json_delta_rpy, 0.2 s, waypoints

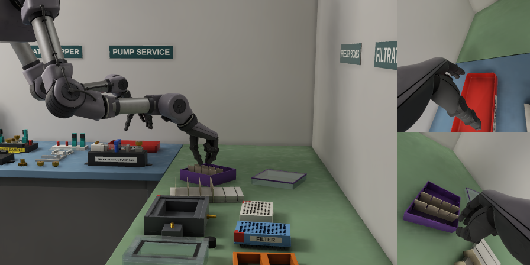R 487 -444 939, 9 0 -100, 100 -2 9, 12, tips 15 33 124, 22 60 126, 5 60 125, -11 41 63, -27 38 57. L 586 209 957, 0 0 -100, -100 0 0, 96, tips 15 12 123, 26 -105 124, 5 -106 125, -16 -106 122, -40 -102 103. Base. Camera -433 -1781 1290, 55 82 -16, 83 -56 0

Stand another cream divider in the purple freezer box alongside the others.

{"right": {"position": {"x": -52.0, "y": -40.1, "z": -3.0}, "rotation": {"roll": 0.0, "pitch": 0.0, "yaw": -13.0}, "thumb": {"thumb_x": 0.0, "thumb_y": -1.1, "thumb_z": 0.8}, "index": {"index_x": 0.4, "index_y": 0.1, "index_z": 0.0}, "ring": {"ring_x": -0.1, "ring_y": -0.4, "ring_z": 2.4}, "little": {"little_x": 0.0, "little_y": -0.2, "little_z": 1.9}}, "left": {"position": {"x": 0.1, "y": 0.1, "z": 0.1}, "rotation": {"roll": 0.1, "pitch": 0.0, "yaw": 0.0}}, "base": {"forward": 0.1, "left": -0.2, "turn_left": 0.0}}
